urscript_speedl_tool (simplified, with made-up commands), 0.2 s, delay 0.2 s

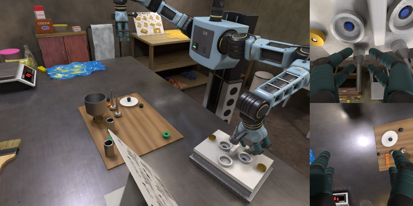R -174 245 1085, 0 100 0, 34 0 -94, 112, tips 19 -66 131, 19 66 131, -19 66 131, -19 -66 131. L 379 484 503, 38 90 20, -46 0 89, 29, tips 18 21 131, 19 -24 132, -19 -21 131, -19 21 131. Base. Camera 578, 2 53 85, 100 -4 0

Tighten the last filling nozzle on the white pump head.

right: speedl(in_tool([0.000, 0.000, 0.000, 0.00, 0.00, 0.00]), a=5)
right: rq_move(0)
right: set_thumb([0.000, 0.000, 0.000])
right: set_index([0.000, 0.000, 0.000])
right: set_middle([0.000, 0.000, 0.000])
right: set_ring([0.000, 0.000, 0.000])
left: speedl(in_tool([-0.024, 0.044, 0.012, 0.00, 0.00, 0.00]), a=5)
left: rq_move(196)
left: set_thumb([0.000, 0.000, 0.000])
left: set_index([0.000, -0.007, -0.001])
left: set_middle([0.000, 0.000, 0.000])
left: set_ring([0.000, 0.000, 0.000])
set_base([0.001, -0.001, 0.00])
